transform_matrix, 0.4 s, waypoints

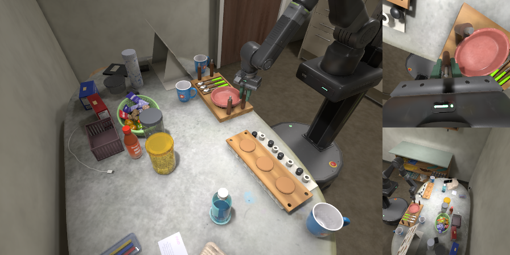R 524 -78 103, 0 -1 -100, 49 -87 1, 21. Base. Camera 1053 553 748, -25 -64 -73, -91 41 -5
matrix: 0.871 0.491 -0.001 0.524 0.491 -0.871 -0.009 -0.078 -0.005 0.007 -1.000 0.103; gripper: 0.021
base: 0.000 0.000 0.000

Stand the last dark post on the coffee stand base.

matrix: 0.871 0.491 -0.001 0.524 0.491 -0.871 -0.007 -0.078 -0.005 0.005 -1.000 0.092; gripper: 0.000
